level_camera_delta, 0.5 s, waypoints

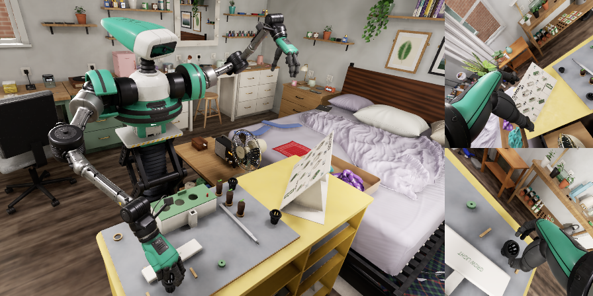R -116 693 483, 1 100 3, 79 1 -62, 51, tips 15 13 124, 24 80 126, 6 80 125, -10 41 66, -21 39 59. L 276 225 1131, 0 100 0, -59 0 81, 96, tips 15 12 123, 24 -105 124, 6 -106 125, -10 -40 66, -21 -39 59. Base. Camera 1583, 3 48 88, 100 -6 0

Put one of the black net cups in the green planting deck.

R500505500498502501501t500499500i500500500m500500500l500500499 L500500500t500500500i499500500m500500500r500500500l500500500 B500500500
